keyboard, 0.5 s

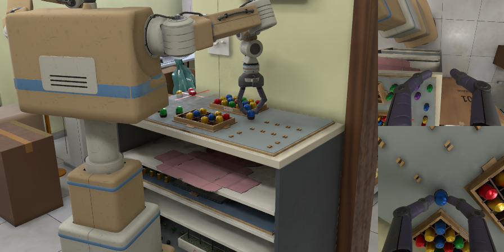R 210 499 1605, 0 100 0, -100 0 -2, 23, tips 0 -20 145, 0 19 146. L -408 365 1727, 0 100 0, -78 0 63, 35, tips 0 26 147, 0 -25 146. Base. Camera 550, -1 32 95, 100 4 0

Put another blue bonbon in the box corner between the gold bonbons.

R> a56 r34 s27 x15 thumb 0 -1 0 L> x1
